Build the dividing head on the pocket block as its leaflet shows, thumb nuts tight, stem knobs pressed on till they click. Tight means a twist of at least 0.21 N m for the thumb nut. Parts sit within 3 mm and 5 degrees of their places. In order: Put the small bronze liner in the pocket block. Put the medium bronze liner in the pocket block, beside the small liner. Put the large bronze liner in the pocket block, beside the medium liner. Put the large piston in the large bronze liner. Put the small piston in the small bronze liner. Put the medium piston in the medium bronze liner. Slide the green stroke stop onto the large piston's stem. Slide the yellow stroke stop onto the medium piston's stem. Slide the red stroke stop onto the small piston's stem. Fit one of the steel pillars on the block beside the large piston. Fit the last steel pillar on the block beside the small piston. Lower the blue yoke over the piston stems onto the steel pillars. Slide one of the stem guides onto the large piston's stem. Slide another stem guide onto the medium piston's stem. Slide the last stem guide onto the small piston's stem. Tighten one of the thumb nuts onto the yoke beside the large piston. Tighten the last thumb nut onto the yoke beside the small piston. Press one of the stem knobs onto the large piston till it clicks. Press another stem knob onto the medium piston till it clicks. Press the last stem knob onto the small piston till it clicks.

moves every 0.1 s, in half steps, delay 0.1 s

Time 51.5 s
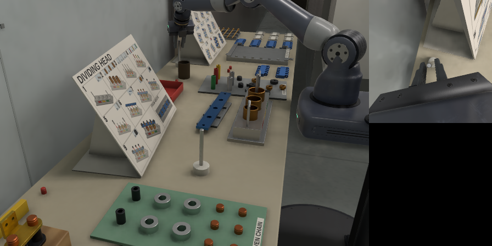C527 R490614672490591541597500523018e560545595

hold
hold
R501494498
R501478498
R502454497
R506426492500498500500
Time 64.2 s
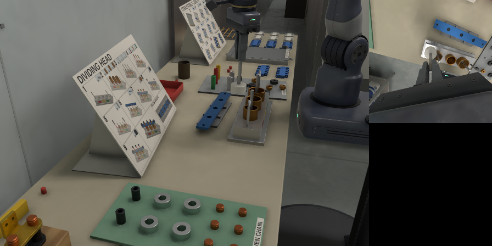C527 R535576503499600500472500596010e610493536

R558502594500506500500
R549526578501506498500
R534552554
R518562534
R509554516
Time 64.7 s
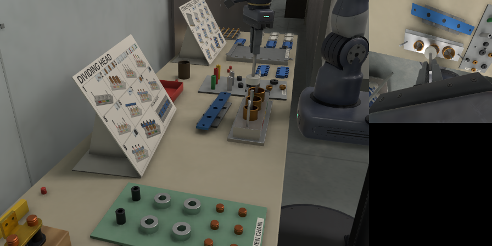C527 R549581524499600500477500597010e626491543

R504536505500502500500
R502514501
hold
hold
hold
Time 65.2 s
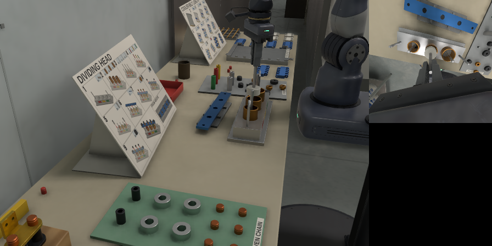C527 R550589526500600500478500598010e624491542

R505510503501500503500
R508522506
R508522506
R503518502
R502520501
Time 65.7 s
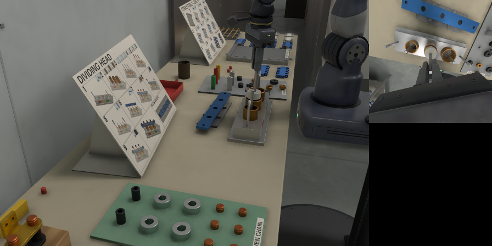C527 R551593527498600500478500598010e624491542

R502528501
R499542502
R499550502
R501550503
R502548501
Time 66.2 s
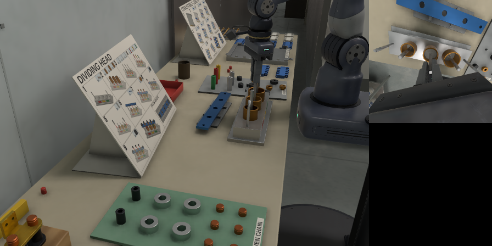C527 R551604527499600500478500598010e617492541

R500536500
R502520501
R502508501
hold
hold
R501502503500500500510
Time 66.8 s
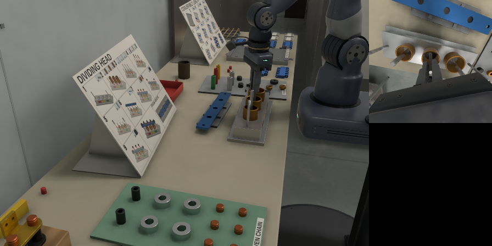C527 R551611527498600500478499597010e610492539

hold
hold
hold
R500488500
R500466500
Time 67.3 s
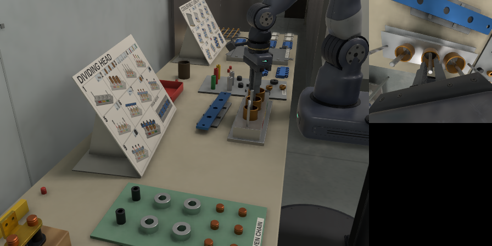C527 R551612527498600500478499597020e610493539

R498448506
R496438517500504500500
R486452539500508500500
R472486568500514500500
R463510588501520498512
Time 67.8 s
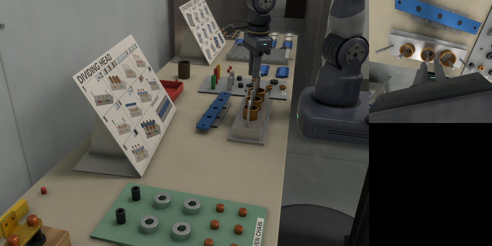C527 R549599531498600500481499598020e619492541

R460518596501522498500
R458522599500524500500
R457522601500524500500
R457522601500522500500
R458522602501522498500
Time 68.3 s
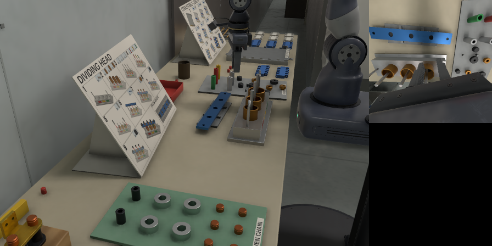C527 R538603557499600500501500600032e605494546

R458522602503524499500
R458522599502522501500
R460524596500522500500
R464528587500520500500
R474534564502514501500
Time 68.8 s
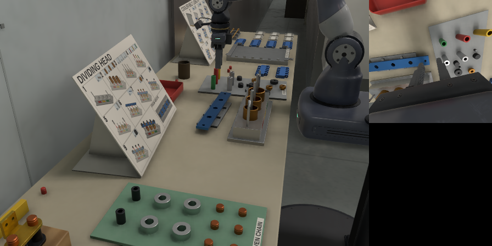C527 R526610584500600499523501597032e589500558

R488538533503506499500
R495532511
R499516502502502501500
hold
hold
